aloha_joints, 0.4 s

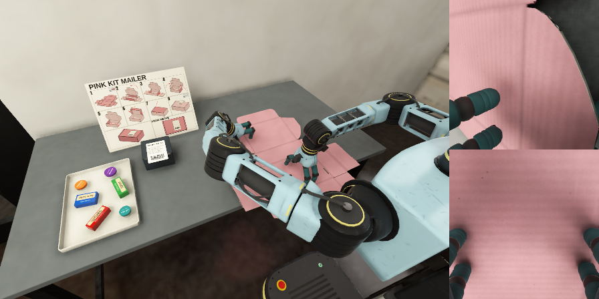R joints 80 19 -95 107 -104 84 88, 377 4 16, 5 0 -100, -100 -2 -5, 107, tips 19 -61 131, 19 62 131, -19 62 131, -19 -62 131. L joints 89 31 -115 56 -28 52 85, 621 125 36, 13 -68 -73, 10 74 -67, 37, tips 19 27 111, 19 -26 111, -19 -26 111, -19 26 111. Torso joints 631. Base. Camera -23 498 701, 66 -27 -70, -38 -92 0
[1.553, 0.542, -2.014, 0.973, -0.495, 0.909, 1.478, 0.33, 0.019, 0.027, 0.111, 0.019, -0.026, 0.111, -0.019, -0.026, 0.111, -0.019, 0.026, 0.111, 1.398, 0.331, -1.667, 1.875, -1.823, 1.473, 1.542, 0.96, 0.019, -0.061, 0.131, 0.019, 0.062, 0.131, -0.019, 0.062, 0.131, -0.019, -0.062, 0.131, 0.631, 0.000, 0.000, 0.000]

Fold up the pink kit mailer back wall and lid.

[1.485, 0.944, -1.802, 1.494, -0.394, 0.617, 0.985, 0.32, 0.019, 0.027, 0.110, 0.019, -0.026, 0.111, -0.019, -0.026, 0.111, -0.019, 0.026, 0.111, 1.373, 0.324, -1.666, 1.819, -1.791, 1.459, 1.502, 0.94, 0.019, -0.063, 0.131, 0.019, 0.059, 0.133, -0.019, 0.062, 0.131, -0.019, -0.063, 0.131, 0.630, 0.000, 0.000, 0.000]
